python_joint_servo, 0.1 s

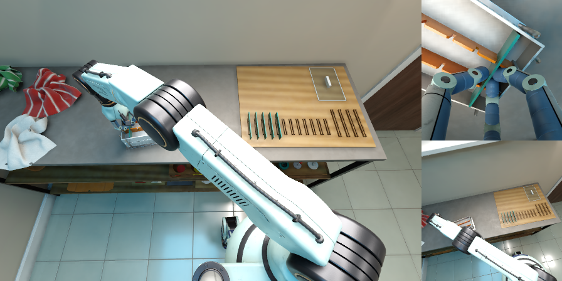R joints -51 68 44 -4 65 -48, 426 535 78, -1 -1 -100, -18 98 0, 5, tips 0 -13 146, 8 5 146, -8 6 146. Torso joints 308. Base. Camera 31 209 739, 43 -1 -90, -1 -100 0
arm.servo_j([-0.881, 1.179, 0.776, -0.076, 1.137, -0.837])
arm.gripper.move(0.005)
arm.move_thumb(0.000, -0.013, 0.146)
arm.move_index(0.008, 0.005, 0.146)
arm.move_middle(-0.008, 0.006, 0.146)
torso.move(0.308)
base.move(0.000, 0.000, 0.000)

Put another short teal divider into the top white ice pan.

arm.servo_j([-0.883, 1.158, 0.781, -0.076, 1.154, -0.837])
arm.gripper.move(0.012)
arm.move_thumb(0.000, -0.017, 0.146)
arm.move_index(0.013, 0.008, 0.146)
arm.move_middle(-0.013, 0.009, 0.146)
